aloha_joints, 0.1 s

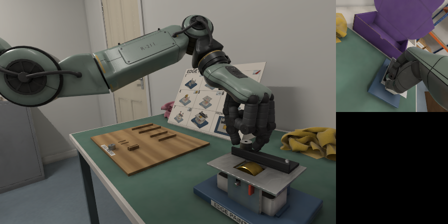R joints 25 50 58 -36 -96 65, 685 -406 102, -2 1 -100, -15 -99 -1, 13, tips 19 34 149, 23 79 150, 8 54 84, -14 50 74. Torso joints 576. Camera 310 -566 251, 68 70 -20, 71 -70 -7
[0.436, 0.875, 1.019, -0.621, -1.681, 1.140, 0.11, 0.019, 0.034, 0.149, 0.023, 0.079, 0.150, 0.008, 0.054, 0.084, -0.014, 0.050, 0.074, 0.576]

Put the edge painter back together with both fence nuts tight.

[0.436, 0.876, 1.018, -0.621, -1.681, 1.140, 0.04, 0.003, 0.041, 0.149, 0.037, 0.073, 0.150, 0.008, 0.053, 0.084, -0.014, 0.050, 0.074, 0.576]
